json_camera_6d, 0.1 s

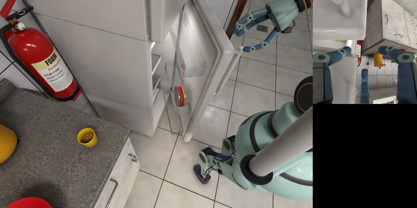R 285 -226 568, -71 38 59, -28 61 -74, 68, tips 0 -42 146, 36 21 147, -36 21 147. Camera 1510, 0 -52 -86
{"arm": {"position": [0.285, -0.226, 0.568], "rotation": [0.646, 0.688, 0.330, -0.278, 0.615, -0.738], "gripper": 0.068, "thumb": [0.000, -0.042, 0.146], "index": [0.036, 0.021, 0.147], "middle": [-0.036, 0.021, 0.147]}}

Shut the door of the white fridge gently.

{"arm": {"position": [0.335, -0.225, 0.586], "rotation": [0.657, 0.641, 0.396, -0.222, 0.667, -0.711], "gripper": 0.069, "thumb": [0.000, -0.042, 0.146], "index": [0.036, 0.021, 0.146], "middle": [-0.036, 0.021, 0.146]}}
